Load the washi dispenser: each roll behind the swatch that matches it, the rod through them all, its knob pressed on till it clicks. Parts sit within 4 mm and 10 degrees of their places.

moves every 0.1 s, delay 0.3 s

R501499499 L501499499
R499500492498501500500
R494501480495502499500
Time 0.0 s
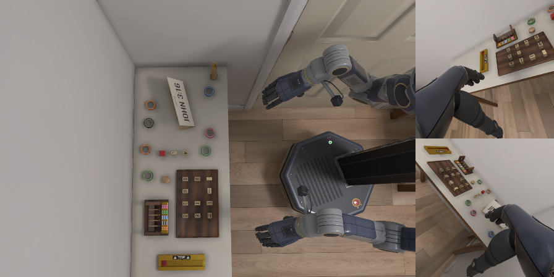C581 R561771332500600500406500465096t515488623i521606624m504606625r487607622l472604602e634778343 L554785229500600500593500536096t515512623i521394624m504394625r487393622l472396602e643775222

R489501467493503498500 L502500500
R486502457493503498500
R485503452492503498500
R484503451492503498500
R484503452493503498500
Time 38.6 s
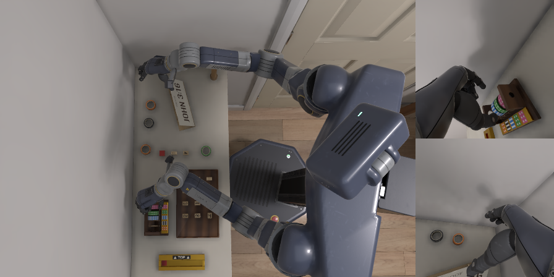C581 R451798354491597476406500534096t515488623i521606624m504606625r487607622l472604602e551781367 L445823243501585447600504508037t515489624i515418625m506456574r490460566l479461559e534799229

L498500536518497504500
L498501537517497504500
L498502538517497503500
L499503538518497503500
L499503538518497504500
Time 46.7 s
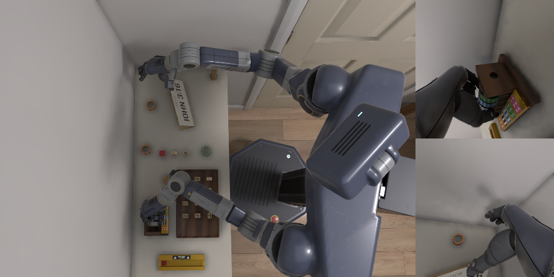C581 R451798354491597476406500534096t515488623i521606624m504606625r487607622l472604602e551781367 L446836226502567426600500502022t515479624i515428625m507455562r490458556l478459551e539800226

Lt500504500i500496500
Lt500508500i500493500m500501505r500500503l500500503
Li500494500m500501506r500501504l500501503
Lm500499507r500502507l501502506
Li500498500m500500506r500500504l501501504
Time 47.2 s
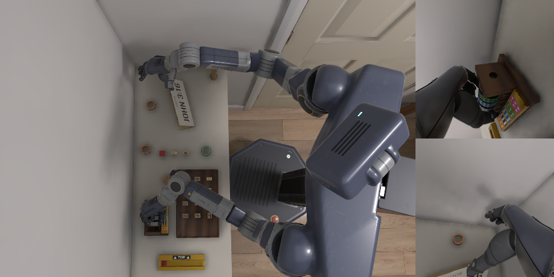C581 R451798354491597476406500534096t515488623i521606624m504606625r487607622l472604602e551781367 L446836226502567426600500502029t514483625i515424625m507455563r490458556l478459551e539800226

L501498500m500500505r500500504l500500503
L501486500m500501504l500500502
L501475500501500500500r500500502
L500473504506500500500r500500502
L500477511511501499500l501500501
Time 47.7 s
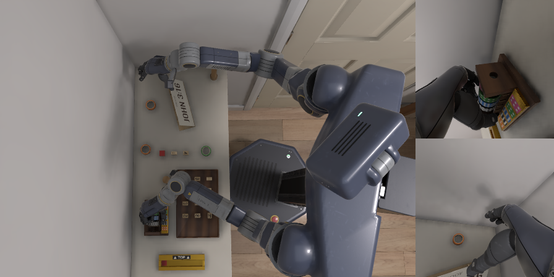C581 R451798354491597476406500534096t515488623i521606624m504606625r487607622l472604602e551781367 L446835226502567426600500502037t514489624i515418625m507456573r490459563l478460557e539800226

L499484521515501499500r500501501
L498489531517501499500
L497493538517501499500l500501501
L497495542518501499500
L498497544518502498500
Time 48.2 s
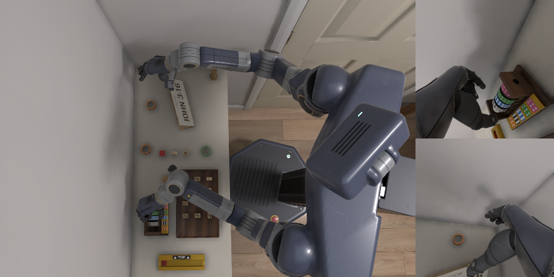C581 R451798354491597476406500534096t515488623i521606624m504606625r487607622l472604602e551781367 L446825232501577437600499501037t515489624i515418625m507457574r490459566l479460559e538800227

L497498546518502499500
L497499547518501499500
L497500547518501499500
L497501548518502499500
L497502548518502499500
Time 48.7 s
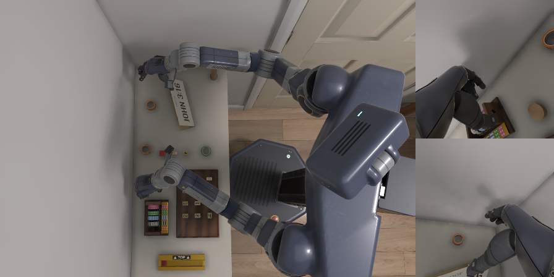C581 R451798354491597476406500534096t515488623i521606624m504606625r487607622l472604602e551781367 L443823257502594465600497497037t515489624i515418625m507457574r490460566l478461560e531797233

L497503547518501499500
L497504548518502499500
L497504548518502500500
L497505547518501500500
L497506547518501499500
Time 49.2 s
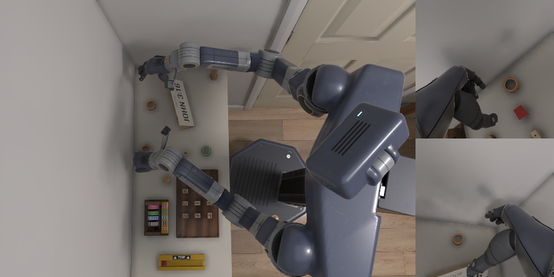C581 R451798354491597476406500534096t515488623i521606624m504606625r487607622l472604602e551781367 L441825288504600501600496494037t515489624i515418625m507457574r490460566l478461560e526794239

L497506547518502499500
L497508546518502500500
L497509544518501500500
L498510542518501499500
L499512539518502499500
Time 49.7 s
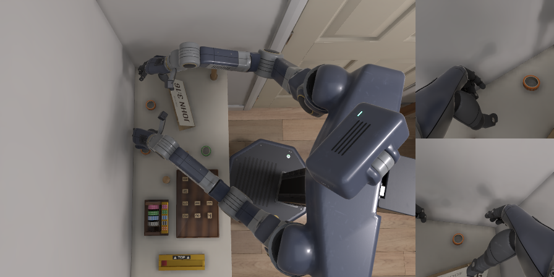C581 R451798354491597476406500534096t515488623i521606624m504606625r487607622l472604602e551781367 L439828316507594534599497489037t515489624i515418625m507457574r490460566l478461560e523791245

L499514531518502500500
L499513522516501500500
L500508510509500500500
hold
L501499498501500501500
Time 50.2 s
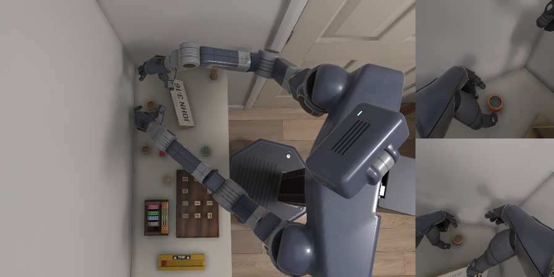C581 R451798355491597476406500534096t515488623i521606624m504606625r487607622l472604602e551781367 L438834339510578562599499486037t515489624i515418625m507457574r490460566l478461560e519786252

hold
hold
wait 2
L501508501
L501515504
L502515505
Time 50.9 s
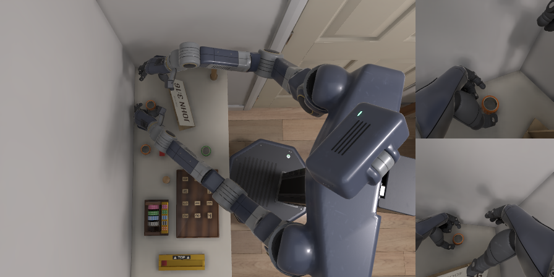C581 R451798354491597476406500534096t515488623i521606624m504606625r487607622l472604602e551781367 L437835341510574566599500486037t515489624i515418625m507457574r490460566l478461560e518785252

L502511504t500496500i500504500
L502507501t500488500i500512500
L501502500500499500500
Lt500498500i500502500
Lt500495499i501505499m500500499r500500499l501499498
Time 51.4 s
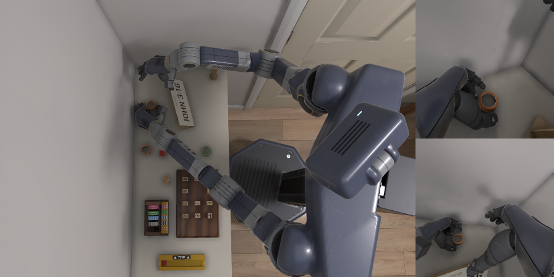C581 R451798355491597476406500534096t515488623i521606624m504606625r487607622l472604602e551781367 L438842343510574566599500486036t515489624i515419625m507457574r490460566l478461560e515781255

Lt500492498i502509498m500500497r500500497
Lt500490498i501510498l501500497
L502497498t500489498m500500497r500500497l501500497
L502488496496500500500t499494499i500504499m500500497r500500497
L502479491492500500500t499497500i500502500m500500497r500500497l500500498
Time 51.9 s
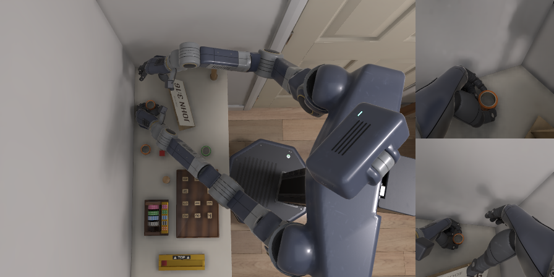C581 R451798354491597476406500534096t515488623i521606624m504606625r487607622l472604602e551781367 L437842343509574566599500486024t516481624i515428625m507456574r490460565l479461559e514781256

L502476478487499501500t500497500m500500497r500500497l500500498
L503480464483498502500t501496500i501504500m500500497r500499498l500499498
L503482455481498502500t501494499i501506499m500500497r500499498
L504485451481499501500t501493499i501507499m500500497r500499498l500499498
L504487449482499501500t501492499i501508499m500499498r500499498
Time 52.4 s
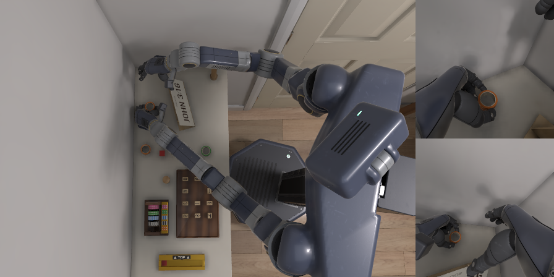C581 R451798355491597476406500534096t515488623i521606624m504606625r487607622l472604602e551781367 L438836339509582557599499487023t515480624i515428625m507456568r490460560l479461555e518785253

L504489448482499501500t501491498i501509498m500499498r500499498l500499498
L504490447482499500500t500491498
L504490447482499500500t500488498i501512498r500499499
L505491447482499501500i501511498
L505492447482499501500
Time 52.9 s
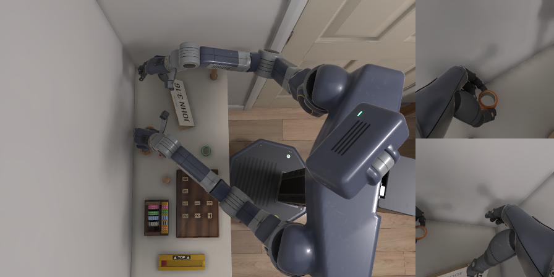C581 R451798354491597475406500534096t515488623i521606624m504606625r487607622l472604602e551781367 L440829311504596527600498491022t516479624i515428625m507456564r490459557l478459552e524791244

L504494448482499500500
L504495448482499500500
L504495447483500500500
L504495447483500501500
L504496447482499501500
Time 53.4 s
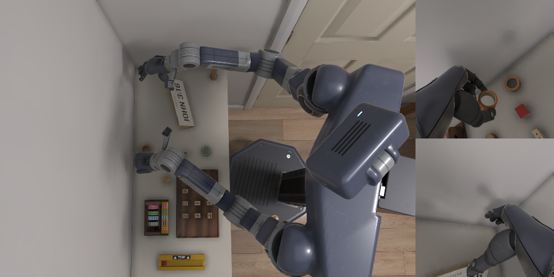C581 R451798354491597476406500534096t515488623i521606624m504606625r487607622l472604602e551781367 L442824281503600494600497495022t516479624i515429625m507455563r490458556l478458551e527795237

L504498447482498501500
L504499448481498501500
L504500449481499501500t501490498i501510498r499499499
L504502451481499501500t501489498i501511498
L504504454481498501500t501491498i501510498m500499499
